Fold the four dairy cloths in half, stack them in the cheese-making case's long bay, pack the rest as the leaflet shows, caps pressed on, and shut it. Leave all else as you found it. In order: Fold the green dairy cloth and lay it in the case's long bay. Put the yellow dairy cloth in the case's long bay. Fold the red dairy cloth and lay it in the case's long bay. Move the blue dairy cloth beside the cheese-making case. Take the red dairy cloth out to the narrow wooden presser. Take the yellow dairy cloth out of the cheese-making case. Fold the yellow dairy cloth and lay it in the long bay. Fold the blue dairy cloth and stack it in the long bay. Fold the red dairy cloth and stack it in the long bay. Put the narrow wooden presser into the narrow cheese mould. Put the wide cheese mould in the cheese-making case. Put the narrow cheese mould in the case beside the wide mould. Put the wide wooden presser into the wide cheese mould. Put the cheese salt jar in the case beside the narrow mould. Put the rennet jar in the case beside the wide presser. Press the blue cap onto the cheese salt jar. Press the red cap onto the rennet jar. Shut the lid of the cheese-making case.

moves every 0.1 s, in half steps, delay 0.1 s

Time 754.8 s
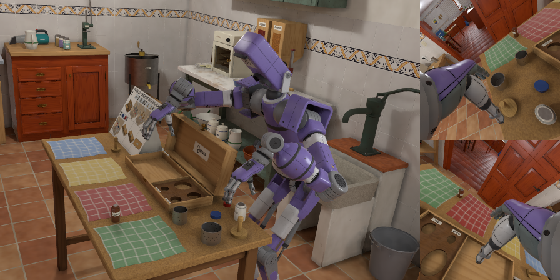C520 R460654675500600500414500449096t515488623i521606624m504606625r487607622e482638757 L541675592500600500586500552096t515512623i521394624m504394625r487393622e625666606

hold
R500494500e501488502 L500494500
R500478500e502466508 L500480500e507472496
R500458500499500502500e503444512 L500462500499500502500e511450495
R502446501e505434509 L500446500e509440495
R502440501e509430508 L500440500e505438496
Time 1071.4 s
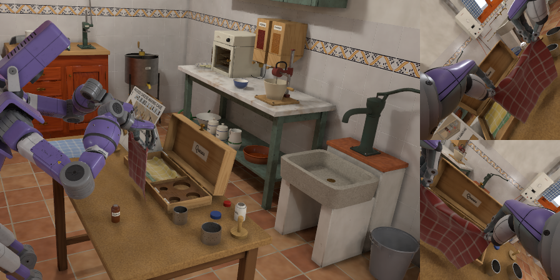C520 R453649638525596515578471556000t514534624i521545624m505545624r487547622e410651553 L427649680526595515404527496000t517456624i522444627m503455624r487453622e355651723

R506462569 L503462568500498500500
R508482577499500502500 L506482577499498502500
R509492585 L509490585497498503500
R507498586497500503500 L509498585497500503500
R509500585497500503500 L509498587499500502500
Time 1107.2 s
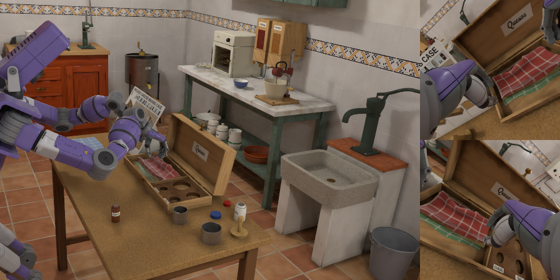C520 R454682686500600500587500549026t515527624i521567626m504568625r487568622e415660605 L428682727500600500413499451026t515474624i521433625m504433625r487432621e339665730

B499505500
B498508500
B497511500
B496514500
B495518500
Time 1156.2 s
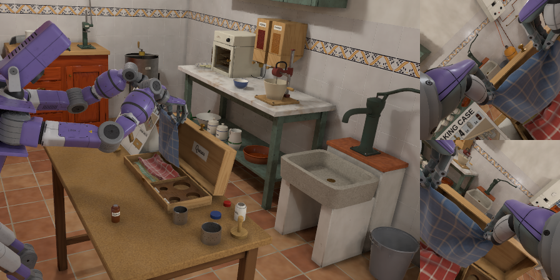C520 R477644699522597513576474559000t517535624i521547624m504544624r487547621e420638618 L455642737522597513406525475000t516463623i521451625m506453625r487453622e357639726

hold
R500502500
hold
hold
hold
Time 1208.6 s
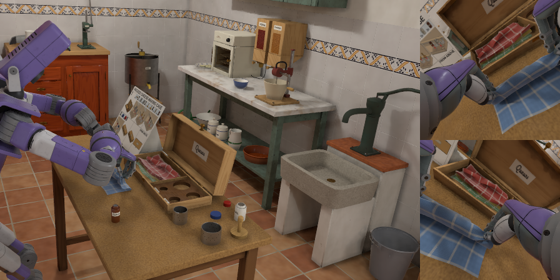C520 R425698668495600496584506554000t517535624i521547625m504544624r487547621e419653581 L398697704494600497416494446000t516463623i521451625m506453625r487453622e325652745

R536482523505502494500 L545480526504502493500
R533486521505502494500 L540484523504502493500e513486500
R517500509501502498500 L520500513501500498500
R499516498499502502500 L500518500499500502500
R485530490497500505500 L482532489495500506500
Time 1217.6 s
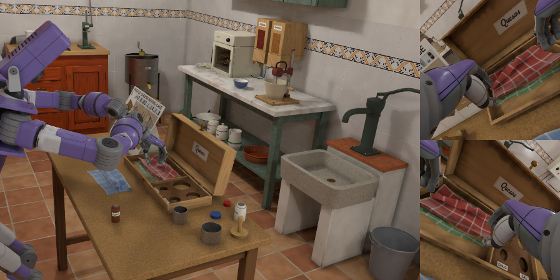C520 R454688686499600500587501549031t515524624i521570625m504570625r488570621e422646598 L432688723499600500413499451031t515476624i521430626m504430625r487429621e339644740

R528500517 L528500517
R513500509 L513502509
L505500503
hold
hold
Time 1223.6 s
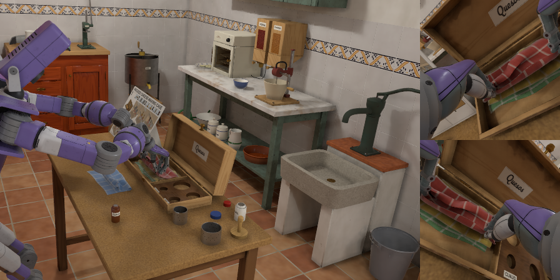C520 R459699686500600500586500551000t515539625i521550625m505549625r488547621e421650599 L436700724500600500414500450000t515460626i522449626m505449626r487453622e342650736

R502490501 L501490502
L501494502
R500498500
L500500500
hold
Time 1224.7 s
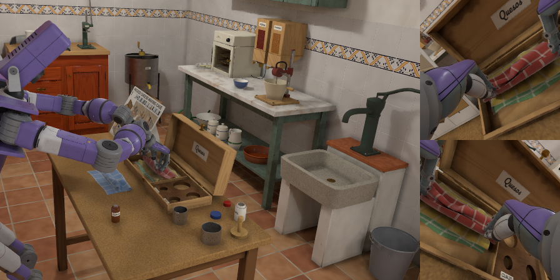C520 R459696687500600500586500551000t515539625i521550625m505549625r488547621e421649600 L436697724500600500414500450000t515460626i522449626m505449626r487453622e343649736

R507474504 L507474504
R512458507501500498500 L513456509501500498500e509474502
R515448510 L515446510e511472501
R516440512501500498500 L518438511501500498500e513468500
R516436512503500495500 L518436511503500495500e511468501
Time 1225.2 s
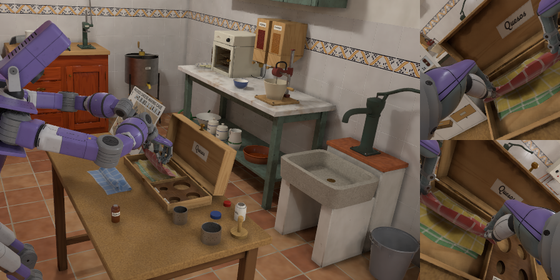C520 R462687688501600501586499551000t515539625i521549625m505549625r488547621e422646602 L439687726501600501413501450000t515460626i522449626m505449626r487453622e345644736

R510434505504500493500 L511432507505500494500
R502434499504500493500 L502432499504500493500
R491440492505502494500 L489440493504500493500
R480450487505500494500e506478479 L478452488505500494500
R462470478502500493500e506486463 L462468478505500494500
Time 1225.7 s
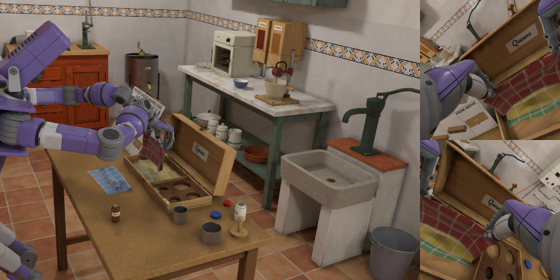C520 R463670689507600504586492550000t515539625i521549625m505549625r488547621e423639602 L440670727507600504414508450000t515460626i522449626m505449626r487453622e345637738

R449486469503500495500 L449486469503500495500
R447494468503500497500 L447498468501500496500
R452496472503500497500 L454498472501500498500
R465500479501500498500 L467498479501500498500e484498509
R480500487 L480500487e488492508
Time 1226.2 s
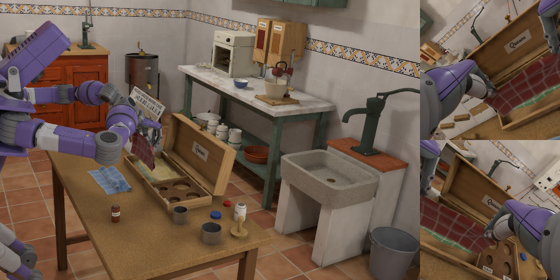C520 R451667682512599507586486550000t515539625i521549625m505549625r488547621e424638592 L428667719512599507414514450000t515460626i522449626m505449626r487453622e338637742

R489500493 L488500495e495496504
hold
hold
hold
hold
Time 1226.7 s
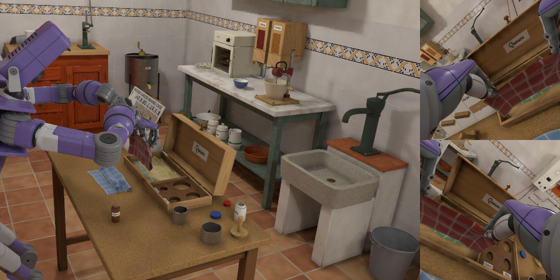C520 R449667680512599507586486550000t515539625i521549625m505549625r488547621e424639590 L426667718512599507414514450000t515460626i522449626m505449626r487453622e336637744

hold
hold
hold
hold
hold
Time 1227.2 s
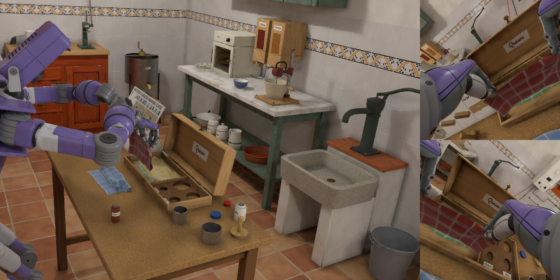C520 R449667680512599507586486550000t515539625i521549625m505549625r488547621e424639590 L426667718512599507414514450000t515460626i522449626m505449626r487453622e336637743

hold
hold
R487500506 L487500504
R470500513 L470500511500498500500
R454500520499498498500 L451500519
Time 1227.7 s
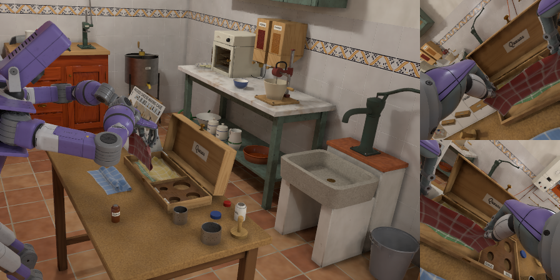C520 R447667681512599507586486550000t515539625i521549625m505549625r488547621e424639591 L424667719512599507414514450000t515460626i522449626m505449626r487453622e336637744

R441500526 L437500525500498500500
R432500531500498500500 L429502527500498500500
R428500532500498500500e496498543 L427500528500496500500
R428500532500496500500e495496545 L425500529
R428500530e493498548 L423500529
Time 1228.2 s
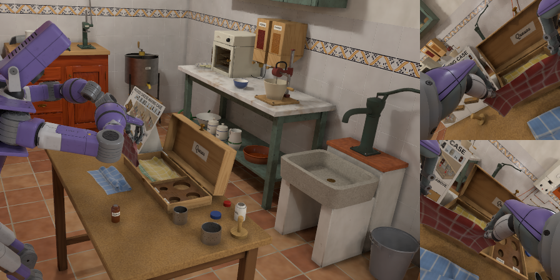C520 R430666688513599507585485551000t515539625i521549625m505549625r488547621e423640599 L407666726513599508416515448000t515460626i522449626m505449626r487453622e320637750

R426500530498498501500 L423502529499498502500
R428500532498498501500 L425500529498496501500
R431502533499496502500 L426502530
R431504535 L428504532499498502500
R432508537499496502500e480492560 L429506536499496504500
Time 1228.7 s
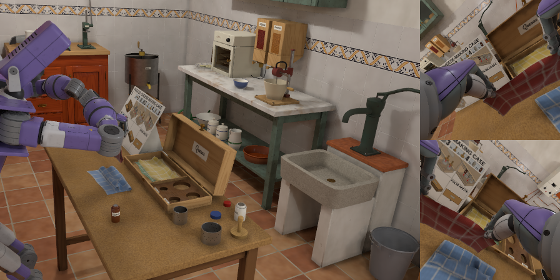C520 R411667697511599507583487554000t515539625i521549625m505549625r488547621e421640614 L387667734512599507417514446000t515460626i522449626m505449626r487453622e297635753

R432510539497496503500e482472558 L430510538497496505500
R434510538497496503500e481456556 L430512538
R434510538e475456557 L430510538497498503500
R433512541497498505500e473462556 L427512536497496505500
R435512540497496505500e467480556 L431510535497496505500
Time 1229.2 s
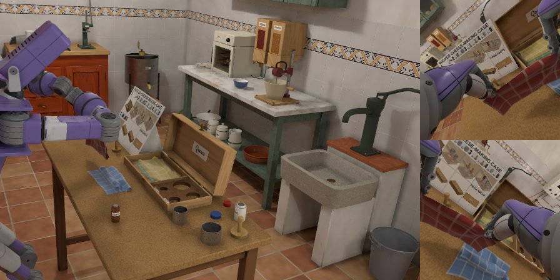C520 R393670707509599505582489556000t515539625i521549625m505549625r488547621e415633629 L368670743509599505418510444000t515460626i522449626m505449626r487453622e272628749

R436512538497496505500e462490555 L434512536497496503500
R437516533e463484551 L435516534497496503500
R447526520499498502500e470492538 L444528521497498503500
R461534508499498502500e483510520 L460536506499500502500
R475532501499500504500 L475532499499500502500
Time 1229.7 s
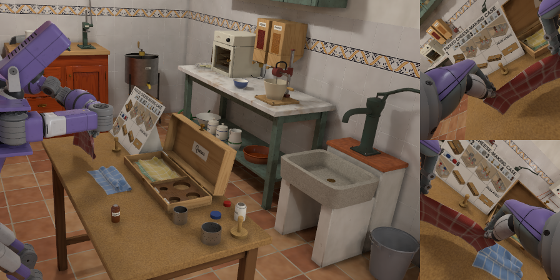C520 R377675715506600503581493558000t515539625i522550625m505549625r488547621e406629643 L351675751506600503419506441000t515460626i522449626m505449626r487453622e254621739

R487524498 L485522498
R493514498 L491512498
R496504499
hold
hold
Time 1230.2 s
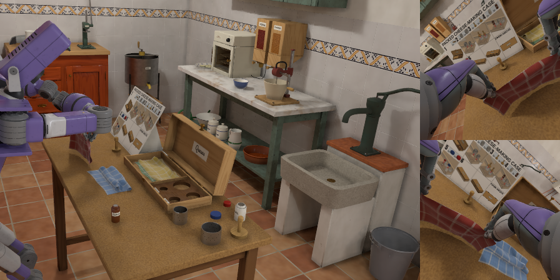C520 R374679715504600503581495558000t515539625i522550625m505549625r488547621e404632644 L348679750505600503419505441000t515460626i522449626m505449626r487453622e251619737

hold
hold
hold
R503510503 L503510503501500502500
R506520505498500501500 L506522507
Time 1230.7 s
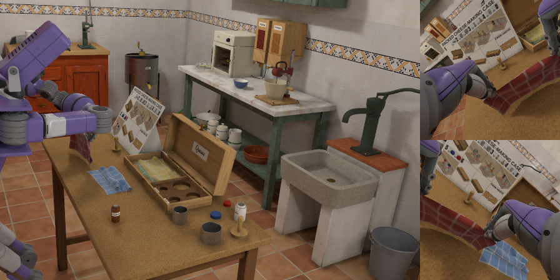C520 R374679715504600503581495558000t515539625i522550625m505549625r488547621e404632644 L348679750505600503419505441000t515460626i522449626m505449626r487453622e251619737

R513530509499500502500 L511532509499500502500
R519536513499500502500 L519534513497500503500
R527538519499500502500 L526536517
R530536522499500504500 L530536522499500502500
R532534524499500502500e498534494 L532536524499500502500
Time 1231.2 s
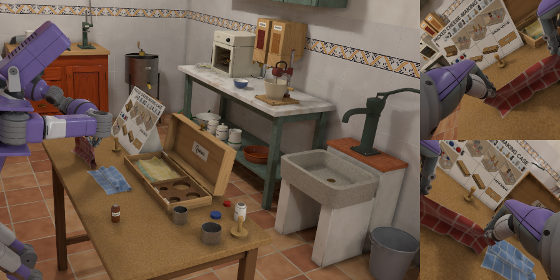C520 R379688719502600501581497559000t515539625i521549625m505549625r488547621e404636644 L353688754502600501419503441000t515460626i522449626m505449626r487453622e257622741

R534536523499500502500e496536495 L535536525499500502500
R534536523e497526497 L532536524
R534534523501500502500e495528497 L532534524501500502500
R532536522e489536499 L532534524
R532534522e488532502 L532534524
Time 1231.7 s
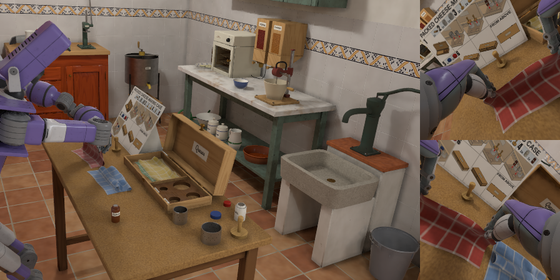C520 R388697725500600500581500558000t515539625i521549625m505549625r488547621e403644643 L362697760500600500419500442000t515460626i522449626m505449626r487453622e267629747

R532536522e489520505 L532536522
R530536522 L532536522
R527530521 L527530521
R524528518 L524528518
R519520513 L518520511
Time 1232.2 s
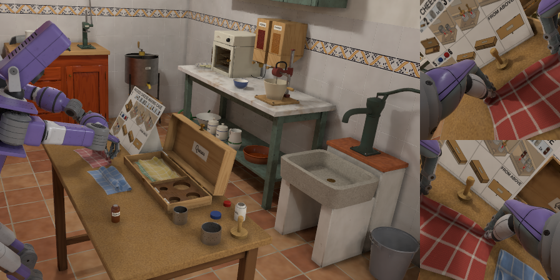C520 R396706731500600500581500558000t515539625i521549625m505549625r488547621e400649644 L370706766500600500419500442000t515460626i522449626m505449626r487453622e276636750

R511512507 L511512507
R505506503 L506506505
R502502501
hold
Lt504464482
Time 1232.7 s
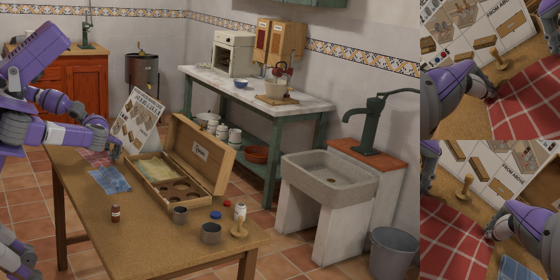C520 R398709732500600500581500558000t515539625i521549625m505549625r488547621e399651645 L372709768500600500419500441000t515459626i522449626m505449626r487453622e280638750

Ri497480490
Rt503525489i498489495m499497497r499505501 Lt503475488i498512494m499503496r500495501
R502500501t501504497i500506501m499510500r499514501 L501502502t501497496i499497499m499492499r499486501
Rt500489499i500515500m499513500r500517500 L503502503t500513499i499487500m499486501r500484501
R503500503t501486500i500516500m500517500r501512500 L505500503t500516499i499485499m500486500r501489499
R505500503t500484501i500517500m500512500r501508499 L505498503t500517500i500486499m500490500r501492499
R505498503t500493500i500506499m500506500r500505500 L505498503t500507500i500494499r500494499
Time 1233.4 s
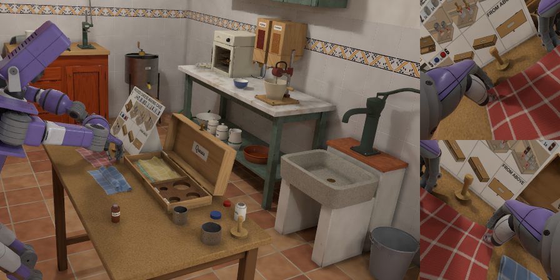C520 R398709733500600500581500558020t515530624i521565626m504564625r488564622e399651645 L372709768500600500419500441020t515470624i521435626m504435625r487437622e280638751

Rt500499500 Li500499500r500496500
R502500501 L502500501t500499501
Ri500499500
hold
hold
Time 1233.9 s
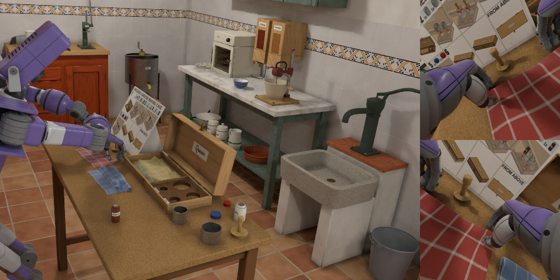C520 R399709733500600500581500558026t515526624i521568625m504568625r487568622e399651645 L373709768500600500419500441027t515474625i521432625m504432625r488432621e281638751

R500492500 L500492500
R500484500 L500484500
R500474500 L500472500
R500466500 L500466500
R500460500 L500462500e496482501
R500464500 L500464500
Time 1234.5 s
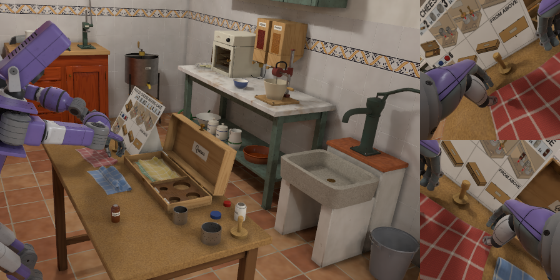C520 R399703733500600500581500558026t515526624i521567625m504568625r487568622e400648645 L373703768500600500419500441027t515474625i521432625m504432625r488432621e280637751

R500472500 L498472501
R500484500 L500486500
L500494500
R500498500
L500498500
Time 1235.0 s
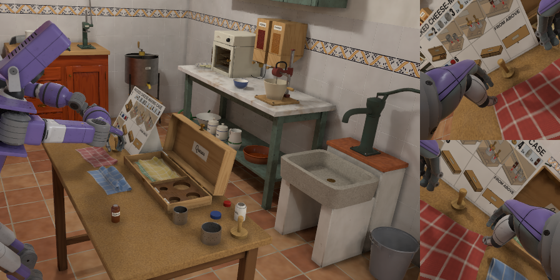C520 R399697733500600500581500558026t515526624i521567625m504568625r487568622e401646645 L373698768500600500419500441027t515474625i521432625m504432625r488432621e279634751

hold
R499500498t500497500i500502500m500502500r500503500 L501498498t500503499i500498500m500498500r500497500
R506494486e514490490 L509494487t500503499
R514484471500502500500i500502500 L519484473500502500500t500502500
R523474451500506500500 L531474455500506500500
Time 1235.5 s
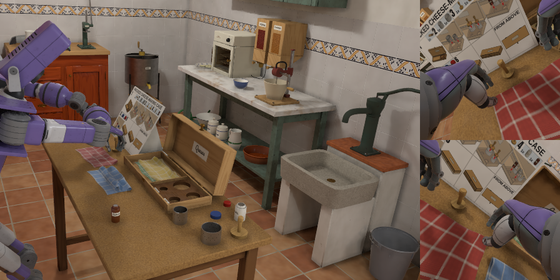C520 R399697732500600500581500558029t515524624i521569625m504569625r487570622e402645644 L373697767500600500419500441030t515476624i521431625m504431625r488430622e279634751

R530470439498508501500 L537470443500508500500
R538468430498508501500 L546470436500508500500
R544472431500506500500e546484436 L554472436500506500500
R555478432500504500500 L562476436500506500500
R560484434 L563484439e576508504
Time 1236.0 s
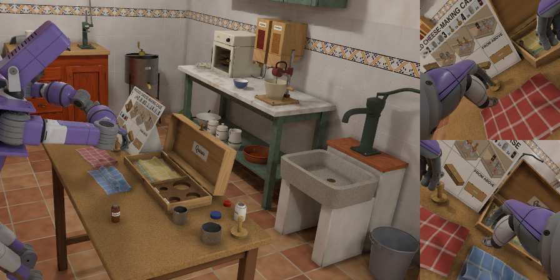C520 R408689716500600501584499554031t515523624i521570625m504570625r487571622e413642631 L384689753500600500416501446031t515476624i521430625m504430625r488429622e289636752

R567490438498502501500 L570492442
R572496441 L573496443
R573500445e523494431 L573500445
R575502444500502500500e519492436 L578502448500502500500
R576506448e514494442 L579506449
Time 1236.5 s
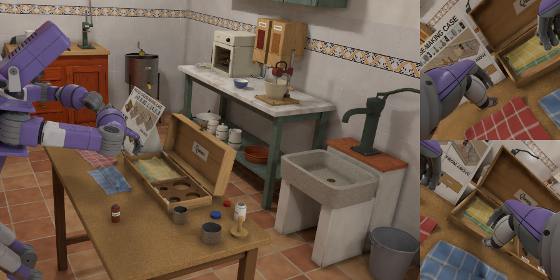C520 R425687700500600500585500553031t515523624i521570625m504570625r487571622e421640612 L402687737500600500415500447031t515476624i521430625m504430625r488429622e310640752

R576510454 L576510454
R577516463 L577516463
R578522468500502500500 L580522468
R572528475 L572528475
R561526482 L559526482
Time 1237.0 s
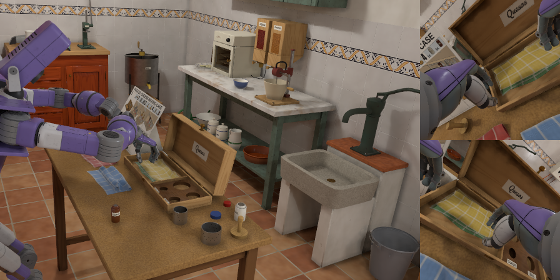C520 R446690688500600500586500551031t515523624i521570625m504570625r487571622e423641599 L423690726500600500414500448031t515476624i521430625m504430625r488429622e333644744

R547520488 L545522491
R531514493 L531514493
R513508496 L514506498
R504502499 L504502499
hold
